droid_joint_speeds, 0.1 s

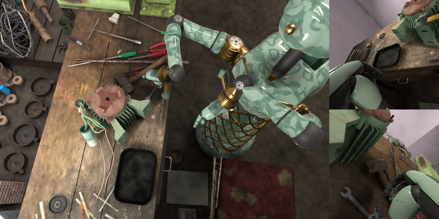R joints 108 65 82 123 -112 -113 118, 365 -306 66, 0 0 -100, 38 -93 0, 12, tips 14 22 91, 14 56 91, 5 37 62. L joints 145 6 83 103 106 81 -85, 326 -40 189, 0 0 -100, -100 0 0, 61, tips 13 11 103, 13 -89 104, 5 -37 63. Torso joints 541. Camera 594 68 1023, -19 -25 -95, -79 61 0

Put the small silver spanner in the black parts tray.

[-0.09, -0.05, -0.24, -0.07, -0.15, 0.24, 0.17, 0.85, 0.000, 0.000, 0.000, 0.000, 0.000, 0.000, 0.000, 0.000, 0.000, 0.00, 0.00, 0.00, 0.00, 0.00, 0.00, 0.00, 0.25, 0.000, 0.000, 0.000, 0.000, 0.000, 0.000, 0.000, 0.000, 0.000, -0.001]
